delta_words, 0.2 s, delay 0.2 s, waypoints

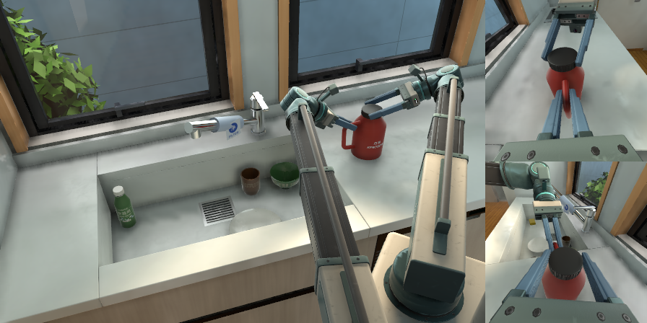R 358 743 1152, -91 41 3, 4 0 100, 62. L 294 782 1127, 77 58 28, 34 0 -94, 14. Camera 1756, -4 63 78, 100 6 0

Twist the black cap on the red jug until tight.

R away 2 cw 18 tipright 1 close 9 L right 0 tipnear 1 tipleft 1 close 14
